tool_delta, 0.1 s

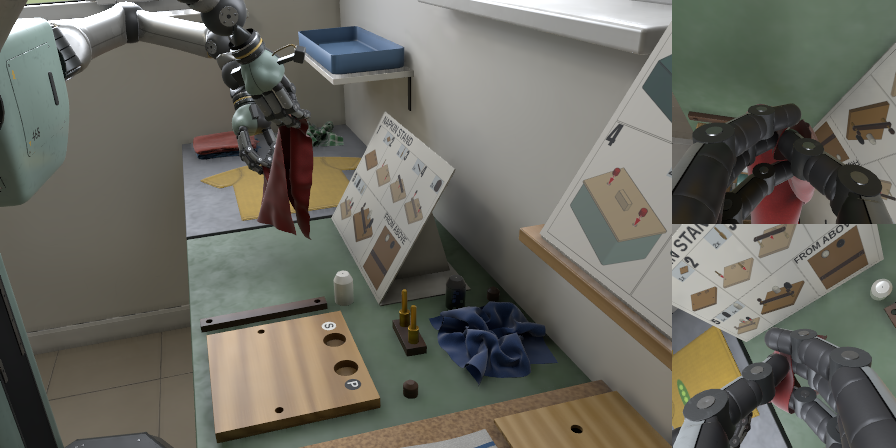R -97 312 1141, 42 87 27, -18 37 -91, 0, tips 0 -6 145, 23 -4 144, 0 9 150, -23 -4 144. L -195 479 1339, 24 81 -54, 92 0 40, 0, tips 0 4 145, 23 2 144, 0 -12 148, -23 5 144. Base. Camera 662, -2 43 90, 100 6 0

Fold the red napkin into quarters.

R500500500t500511495i500500501m500485494r500499500 L504499500t500489494i500500500m500511496r500500500 B500500500
